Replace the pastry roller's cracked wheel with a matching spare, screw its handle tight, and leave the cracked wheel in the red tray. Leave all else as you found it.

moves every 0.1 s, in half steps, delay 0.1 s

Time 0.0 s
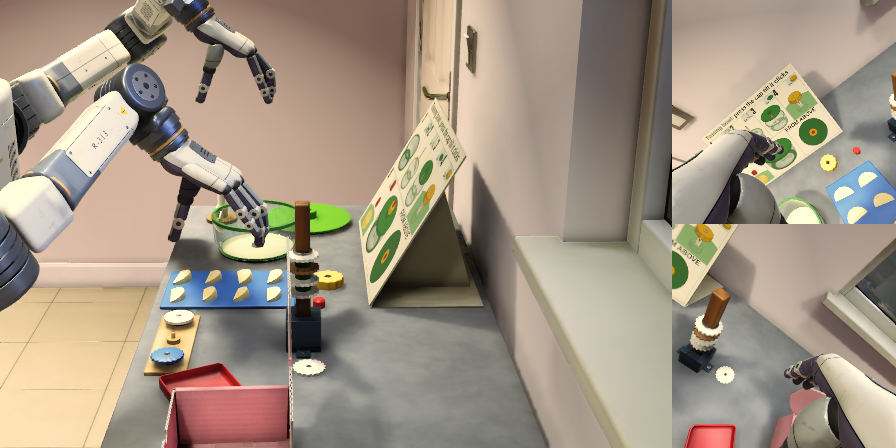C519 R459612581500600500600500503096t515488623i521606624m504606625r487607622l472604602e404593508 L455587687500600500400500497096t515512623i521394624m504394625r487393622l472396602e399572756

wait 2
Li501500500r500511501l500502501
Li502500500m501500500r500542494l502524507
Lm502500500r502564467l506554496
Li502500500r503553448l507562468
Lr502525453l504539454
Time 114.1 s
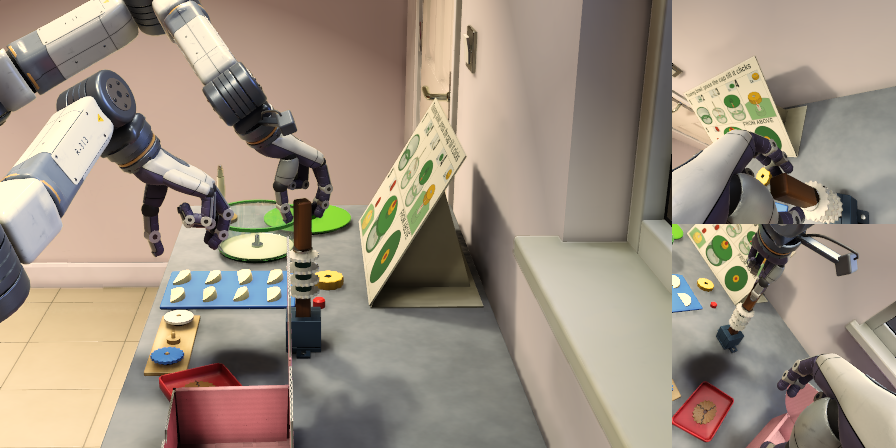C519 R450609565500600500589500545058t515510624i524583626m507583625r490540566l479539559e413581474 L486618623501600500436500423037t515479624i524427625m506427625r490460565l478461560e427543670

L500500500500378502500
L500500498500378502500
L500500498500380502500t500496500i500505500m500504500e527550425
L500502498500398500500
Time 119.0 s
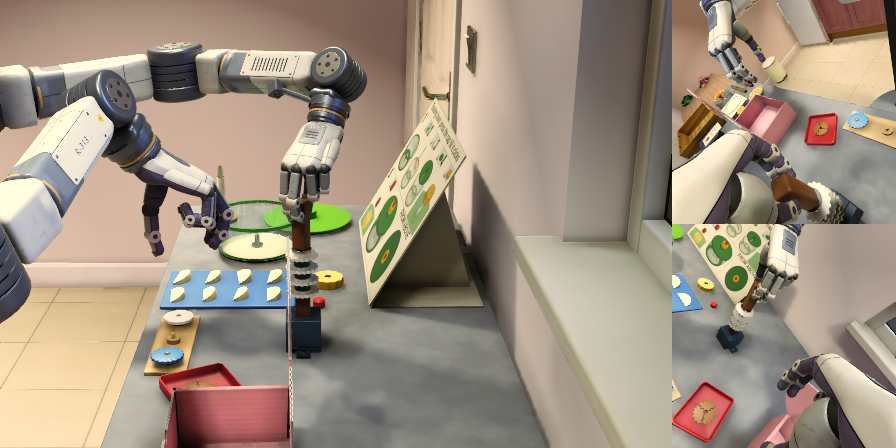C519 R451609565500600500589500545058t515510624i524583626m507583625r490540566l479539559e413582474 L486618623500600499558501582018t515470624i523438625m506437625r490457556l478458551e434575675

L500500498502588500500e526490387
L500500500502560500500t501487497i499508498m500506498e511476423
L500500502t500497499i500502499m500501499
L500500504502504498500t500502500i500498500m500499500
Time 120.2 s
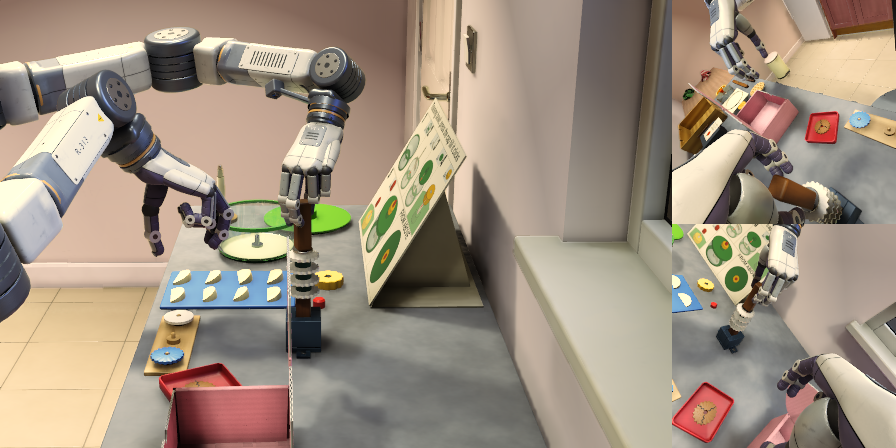C519 R451609565500600500589500545058t515510624i524583626m507583625r490540566l479539559e413582474 L487618623500600501518499598038t515480624i523427625m507427625r490460563l478461556e426568692

L498498498498388498500r500500502
L498498498498396498500
L500498498498406498500l501500502
L500500498498414498500r500500501e470398477
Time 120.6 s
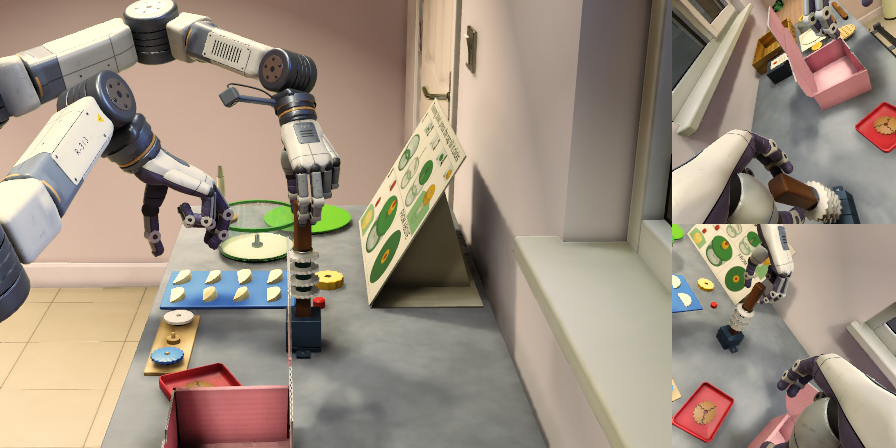C519 R450609565500600500589500545058t515510624i524583626m507583625r490540566l479539559e413582474 L486618623500600501449499586037t515479624i523427625m507427625r490460565l478460558e417556700

L500500498500418500500
L500500498500422500500e481384425
L500498498500422500500
L500498500500422500500e496440434
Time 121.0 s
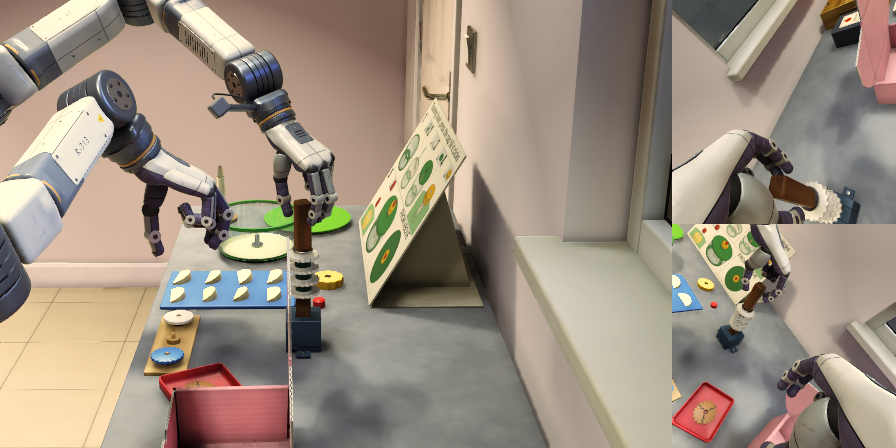C519 R450609565500600500589500545058t515510624i524583626m507583625r490540566l479539559e413582474 L486618622500600500413500549037t515479624i523427625m507427625r490460566l479461560e413535688

L500500502500412500500e514486459
L502502502500396500500e536528473
L504500500500384500500e553548467
L502500498500378500500
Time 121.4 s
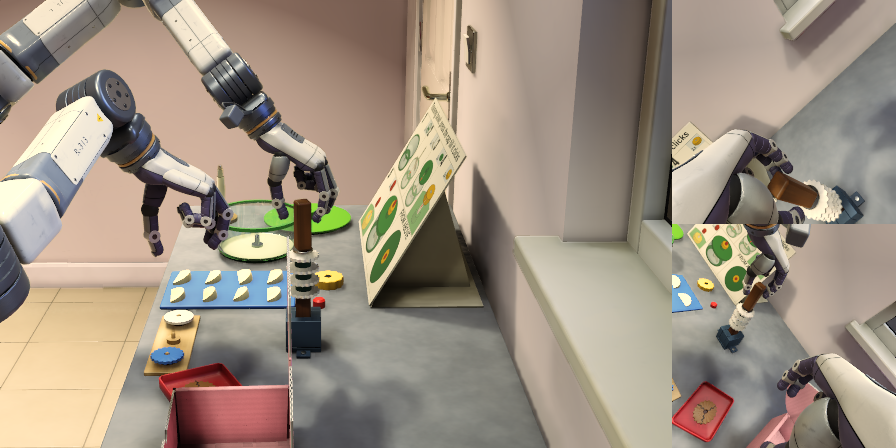C519 R450609565500600500589500545058t515510624i524583626m507583625r490540566l479539559e413582474 L486618623500600500400500490037t515479624i523427625m507427625r490460566l479461560e418537681

L500500498500376500500
L500500496500378500500e546532411
L500500496500378500500e552562429
L498502500500378502500
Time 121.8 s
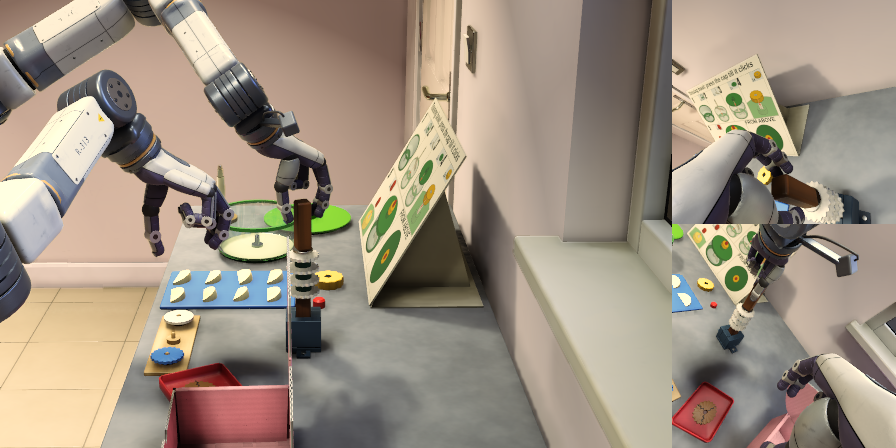C519 R450609565500600500589500545058t515510624i524583626m507583625r490540566l479539559e413582474 L487618622501600500437500422037t515479624i523427625m507427625r490460566l479461560e427543666

L498504502500378502500e537550420
L498502500500378502500
L498500496500390500500t500495500i500505500m500505500e520542432
L498500498500414500500
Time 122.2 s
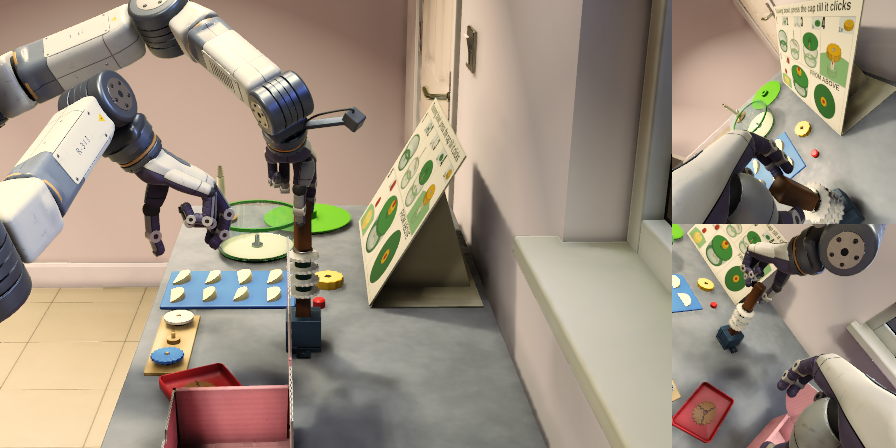C519 R451609565500600500589500545058t515510624i524583626m507583625r490540566l479539559e413582474 L486618623500600500512500401037t515479624i523427625m507427625r490460566l479461560e433553653

L500502500500444500500i500505500m500505500
L500502502500472502500t500495499r500500499
Lt500500499m499500500r500501500
Lt500499500m499500500r500501500
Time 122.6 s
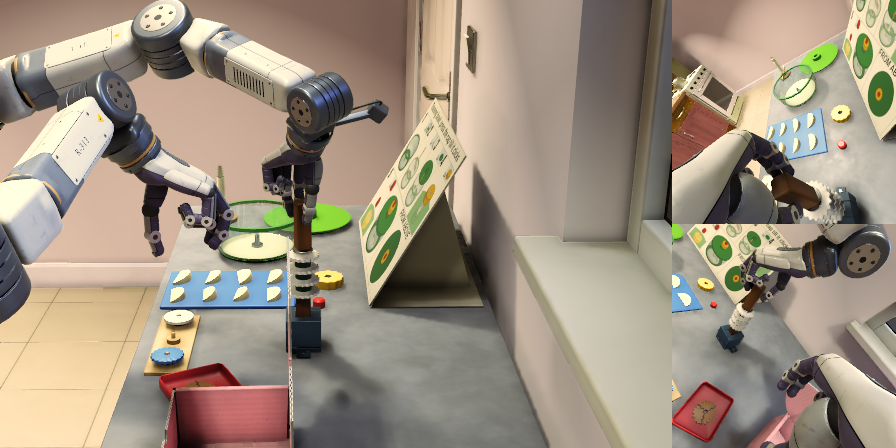C519 R451609565500600500589500545058t515510624i524583626m507583625r490540566l479539559e413582474 L486618623500600500545500411025t515473624i523433625m507433625r490460566l479461560e434557649

Lt500498501i500505500m500505500r500500501
Lm500505500
Lt500496500i500505500m500505500r500499500
Lt500499500i500506500m500499500
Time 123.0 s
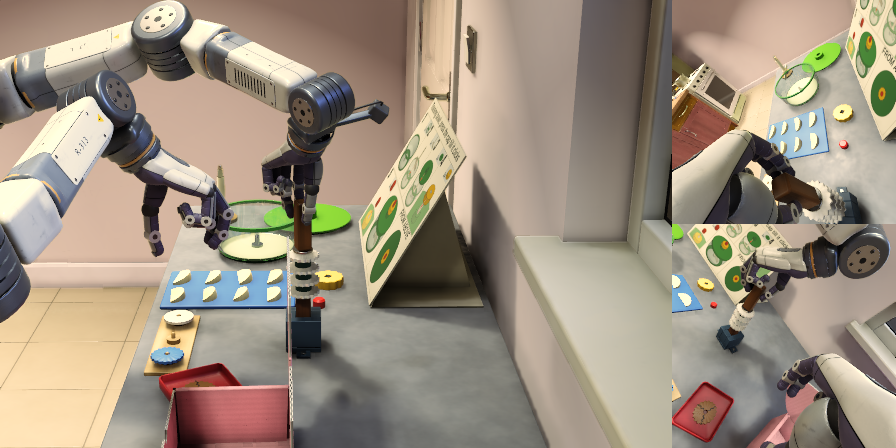C519 R450609565500600500589500545058t515510624i524583626m507583625r490540566l479539559e413582474 L486618622500600500545501411021t515472625i523437626m506436626r490460567l479461560e434557649

Lt500494498i500503499m500502499r500500499
Lt501485496i499506498m500506498r500500497l500500498
Lt502477492i498509496m500510496
Li498510496m500510496r500500497l501500497
Lt502478493i499511496m499511496r500500497
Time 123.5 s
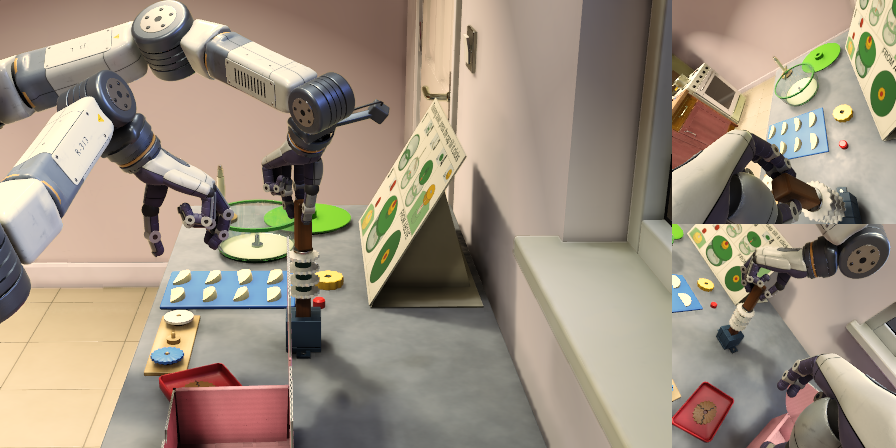C519 R451609565500600500589500545058t515510624i524583626m507583625r490540566l479539559e413582474 L486618622500600500545501411018t515470624i523438625m507436625r490460564l479461558e434557649

Lt502479493r500500497l501500498
Lr500500497l500500498
Lr500500497l500500498
hold
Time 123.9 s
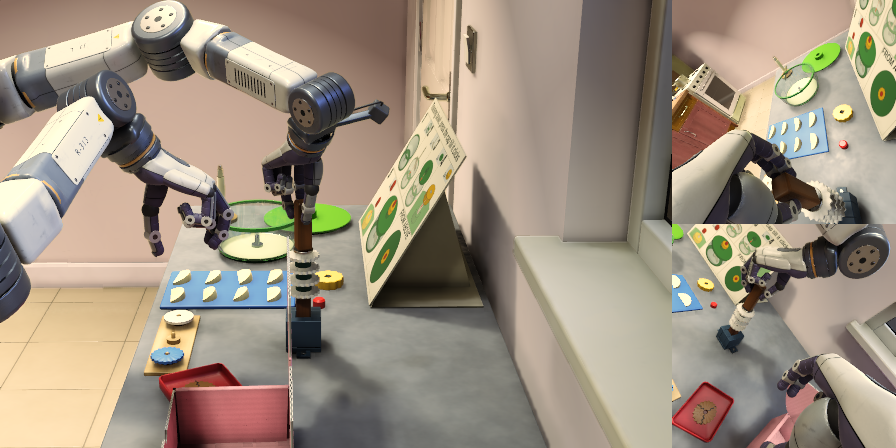C519 R451609565500600500589500545058t515510624i524583626m507583625r490540566l479539559e413582474 L486618622499600500545501411018t515470624i524438625m506437625r490460560l479460555e434557649

L500498500500504498500r500499497l500499498
L500498500500522498500
L502498502500546498500
L500498502500576500500r499499498l500499498e485460538
L500498500500600500500
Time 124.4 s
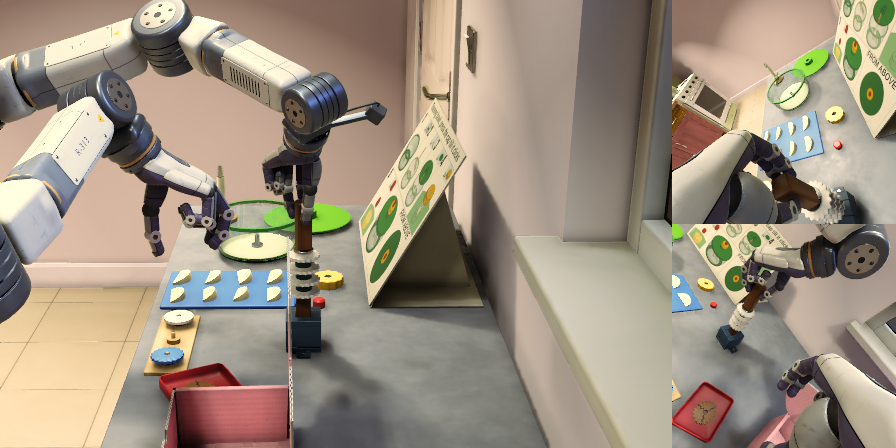C519 R451609565500600500589500545058t515510624i524583626m507583625r490540566l479539559e413582474 L486618623500600500527500404018t515470624i524438625m506437625r491459558l479459553e433553653

L500498500500616500500
L500500500500620500500r500498499e469458581
L500500500500620500500
L498500500500620500500
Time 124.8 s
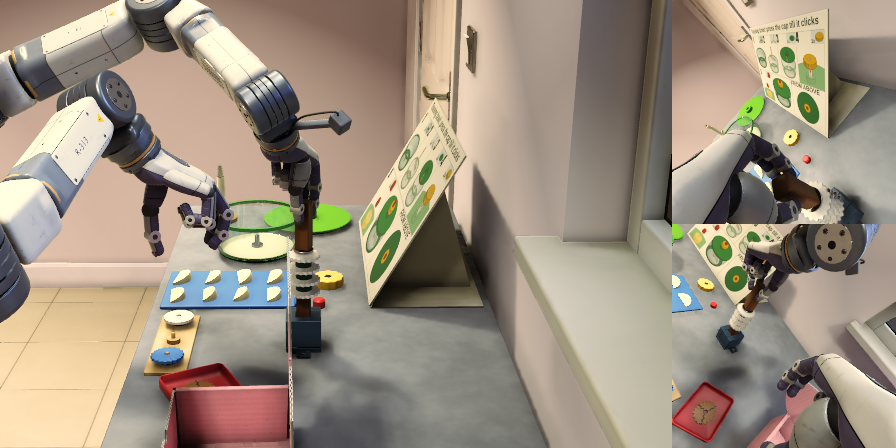C519 R450609565500600500589500545058t515510624i524583626m507583625r490540566l479539559e413582474 L487618623500600500454500411018t515470624i524438625m506437625r490458556l478459551e428545667

L498500500500618500500e463494604
L500500500500618500500
L500500500500618500500e461518602
L500500500498618500500
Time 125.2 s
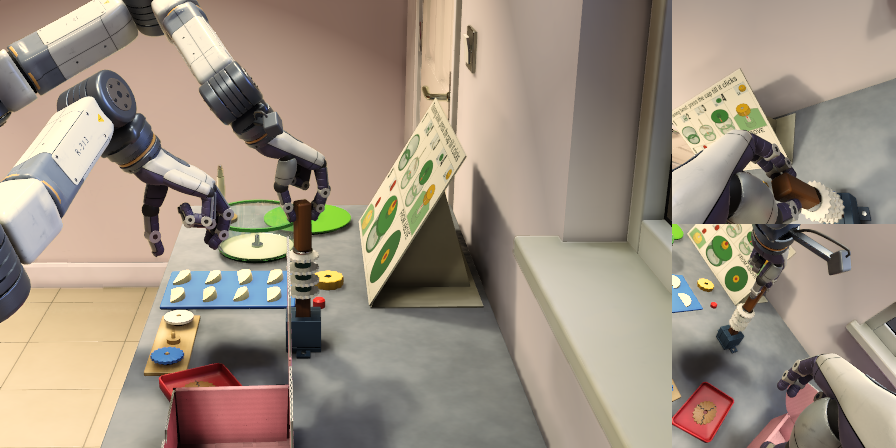C519 R451609565500600500589500545058t515510624i524583626m507583625r490540566l479539559e413582474 L486618623500600501405500469018t515470624i524438625m506437625r490457556l478459551e421546686

L498500500498610500500
L500500500498598500500e476538563
L502500500500590500500
L502500500500588500500
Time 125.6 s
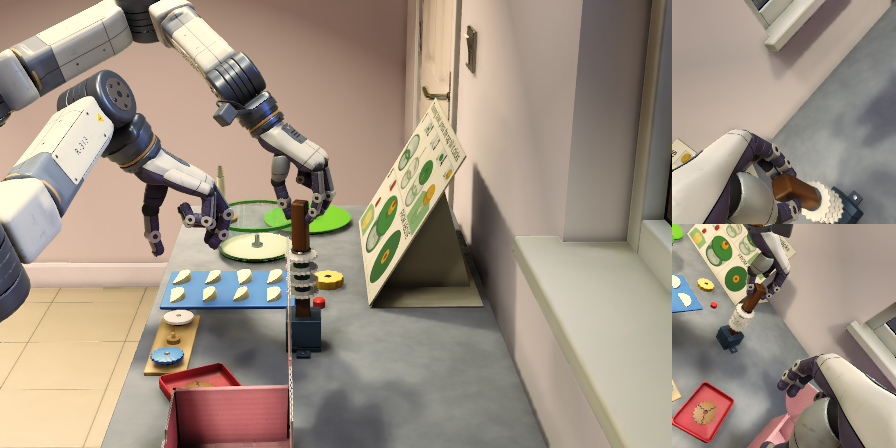C519 R451609565500600500589500545058t515510624i524583626m507583625r490540566l479539559e413582474 L486618622500600500408500538018t515470624i524438625m506437625r490457556l478459551e416553699

L500500500500588500500
L500500502500588500500
L500500502500590500500
L500500500500594500500
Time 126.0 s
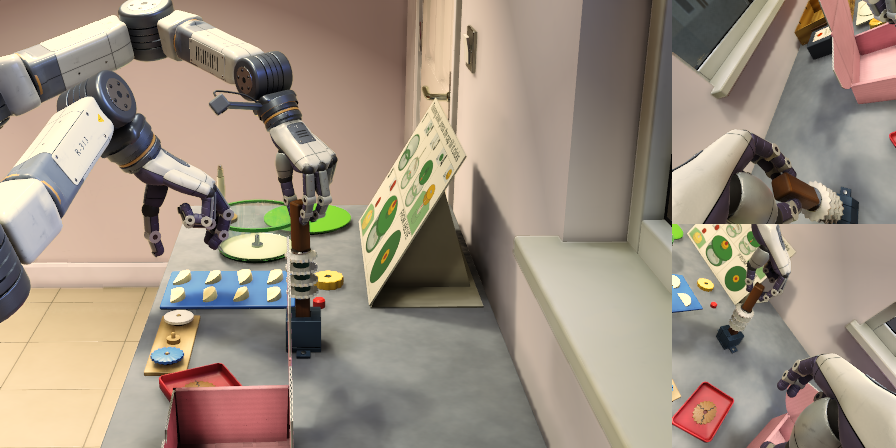C519 R451609565500600500589500545058t515510624i524583626m507583625r490540566l479539559e413582474 L486618623500600500442500582018t515470624i524438625m506437625r490457556l478459551e418565702

L500500498500604500500
L500500500500612500500
L500500500500620500500e558530410
L500500500500622500500
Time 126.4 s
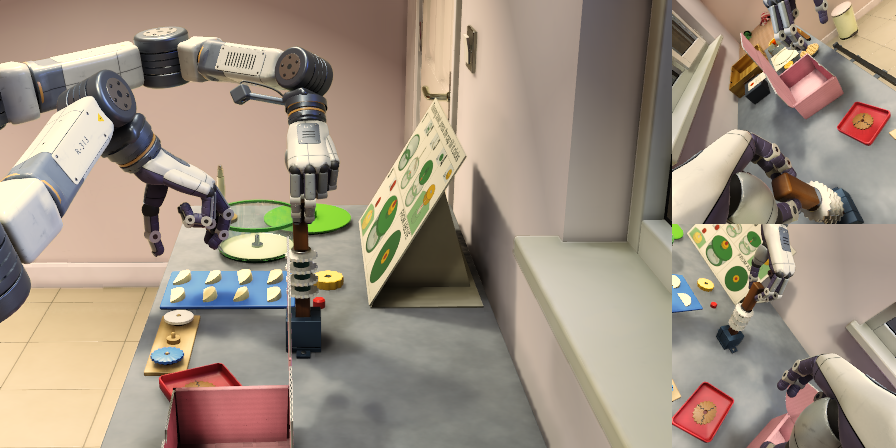C519 R451609565500600500589500545058t515510624i524583626m507583625r490540566l479539559e413582474 L486618623500600500507500600018t515470624i524438625m506437625r490457556l478459551e427575692

L500500498502620500500
L500500498502618500500e548500363
L500500498502598500500
L500498500502574500500t501484495i498509497m500508497
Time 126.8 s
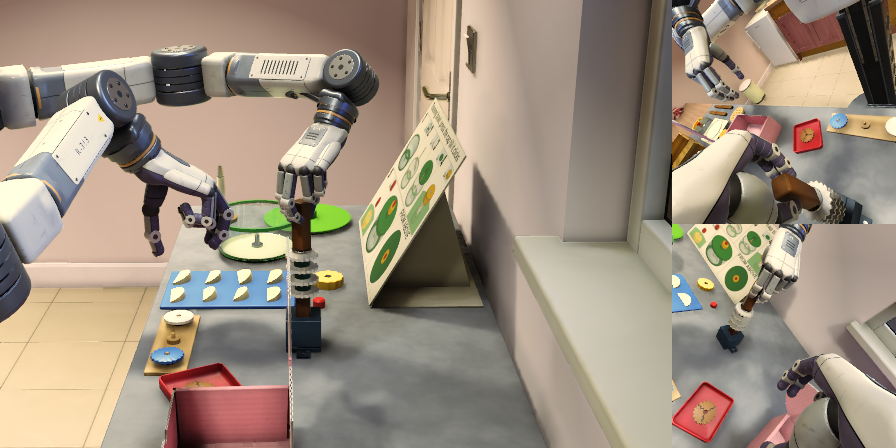C519 R451609565500600500589500545058t515510624i524583626m507583625r490540566l479539559e413582474 L486618622500600498575501567018t515470624i524438625m506437625r490457556l478459551e436576668

L498498502504540500500t500495499i499503499m500503499
L498498502504512500500t500501500i500499500m500499500
L500498502504478500500t500503500i501497500m500497500
L500500502502452500500t500504500i501495500m500495500e487496557
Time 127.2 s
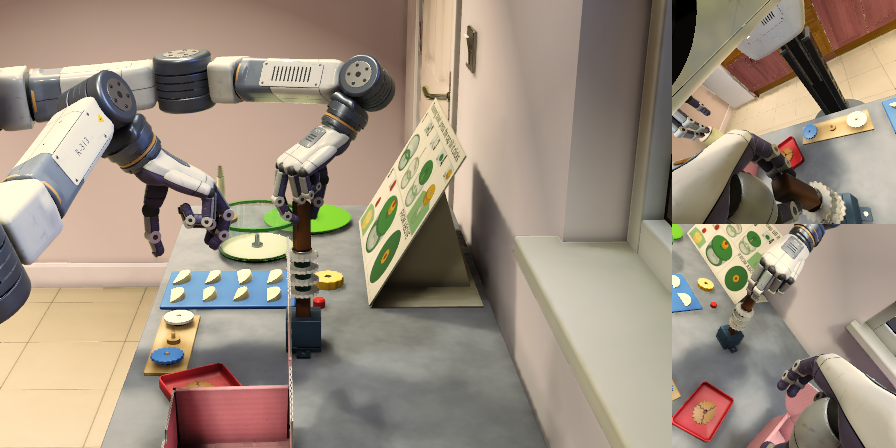C519 R451609565500600500589500545058t515510624i524583626m507583625r490540566l479539559e413582474 L486618622500600499588500548021t515472625i524437625m506436625r490457556l478459551e437575663

L500500502500422500500t500508500i500490500m500491500r500502504l500500503
L500500502500398498500i499492500m500493500l500501503
L500500502500384498500t500504500r500502507l501502506e454498629
L500500502498380500500r500500504
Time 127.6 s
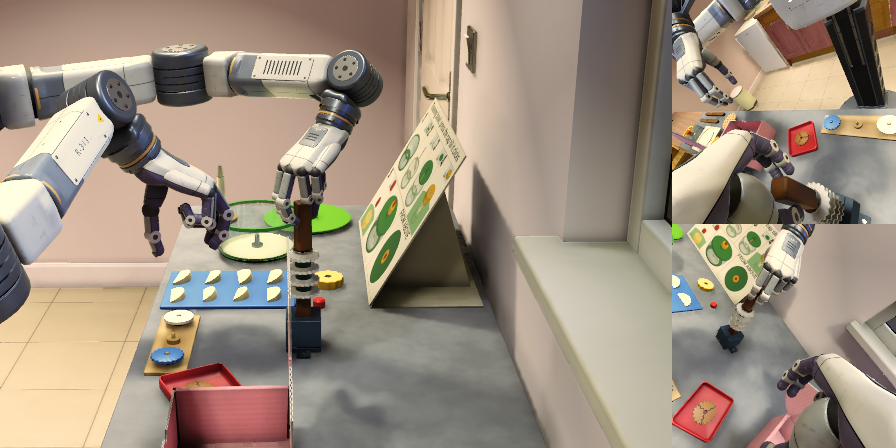C519 R451609565500600500589500545058t515510624i524583626m507583625r490540566l479539559e413582474 L487618622500600501552499586037t515479625i524427625m506427625r490459559l478459554e431575683

L498498500498380500500r500500503l500500503e440472606
L498498498498382498500r500500502l500500502
L498498498498390498500r500500502l500500502e448446563
L500500498498400498500r500500502e457436538
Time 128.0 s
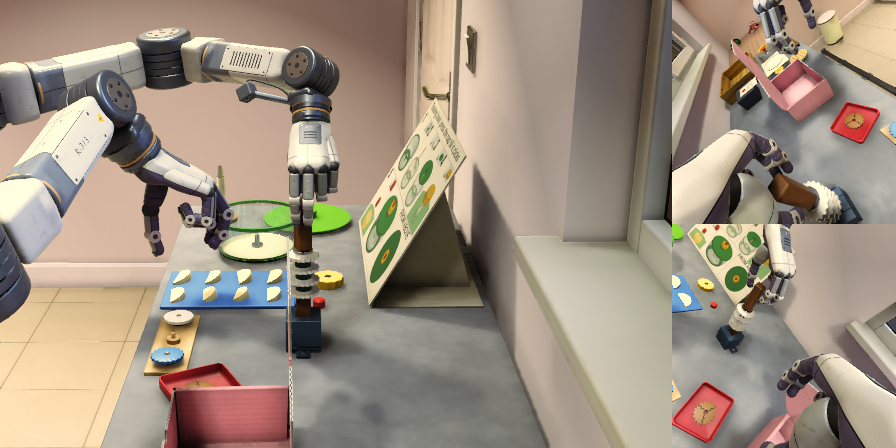C519 R451609565500600500589500545058t515510624i524583626m507583625r490540566l479539559e413582474 L486618623500600501477499597038t515480624i523427625m506427625r490459563l478460558e421569700

L500500500498408498500r500500502
L500500500498412498500
L500500498498414500500r500501501e484424481
L500498498500412500500e497442472
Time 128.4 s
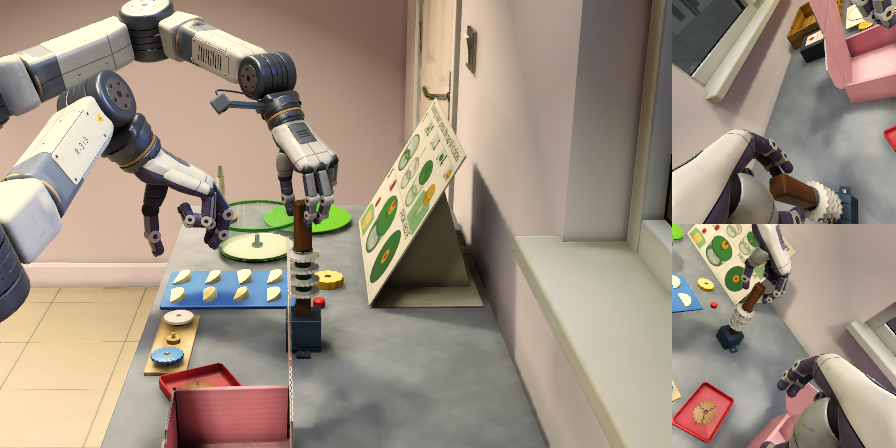C519 R451609565500600500589500545058t515510624i524583626m507583625r490540566l479539559e413582474 L486618623500600500426500567038t515480624i523427625m506427625r490459566l478460559e416555701

L500498498500410500500
L500500498500406500500
L502500500498398500500
L502500500500388500500
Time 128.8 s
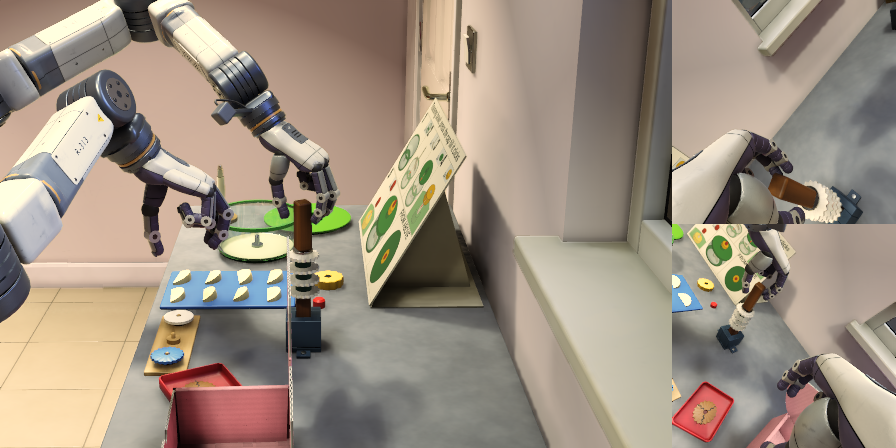C519 R450609565500600500589500545058t515510624i524583626m507583625r490540566l479539559e413582474 L486618623500600500401500515038t515480624i523427625m506427625r490460566l479460559e418548693

L502500500500380500500e539474402
L500500498500380500500
L500500498500378500500e538492390
L500500498500380502500
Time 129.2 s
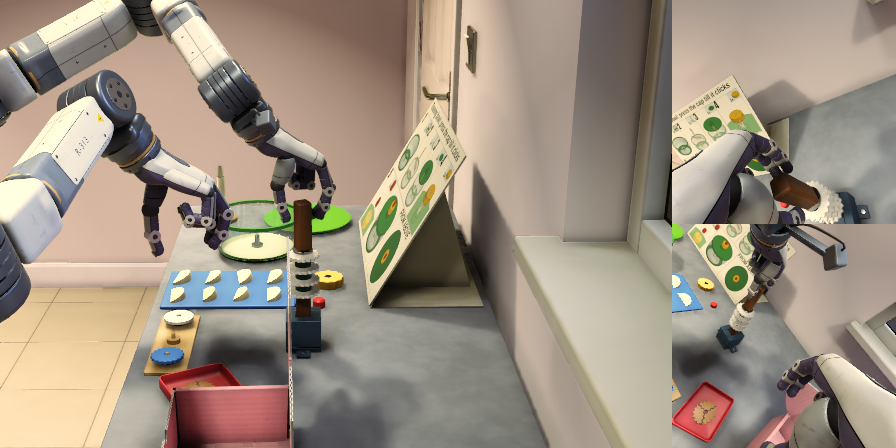C519 R450609565500600500589500545058t515510624i524583626m507583625r490540566l479539559e413582474 L486618623501600499418500442038t515480624i523427625m506427625r490460566l479460559e425545675

L500502500500378502500
L498502498500380502500e534534409
L498502498500380502500
L500500498500386502500t500495500i500505500m501505500e523544428
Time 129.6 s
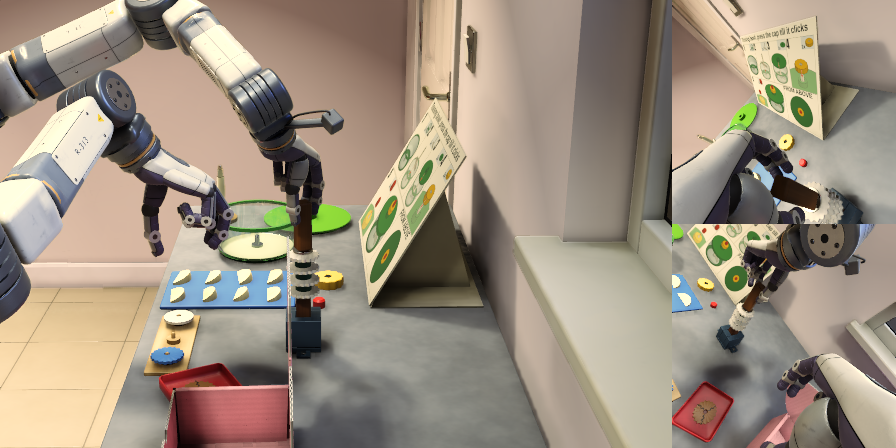C519 R451609565500600500589500545058t515510624i524583626m507583625r490540566l479539559e413582474 L486618623501600500484500401038t515480624i523427625m506427625r490460566l479460559e432550657

L500502500500404502500
L500502500500428500500t500495500m500505500
L500502500500460500500t500496499m500502499
L498500500500484500500t500490498i500504499m500505498r500500498l500500499
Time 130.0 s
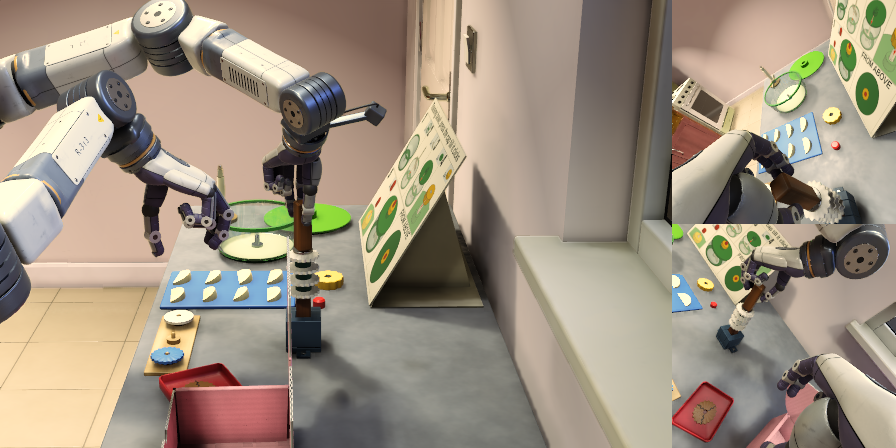C519 R451609565500600500589500545058t515510624i524583626m507583625r490540566l479539559e413582474 L486618622500600500542500409028t515475624i523432625m506432625r490460566l479460559e435557649

Lt500497500i500501500m500502500r499500500l500501500
Lt500494498i500504499m500504499r500499498l500500498
Lt501488497i499506499m499507498r500500497l501500497
Lt502482494i499509498m499509497
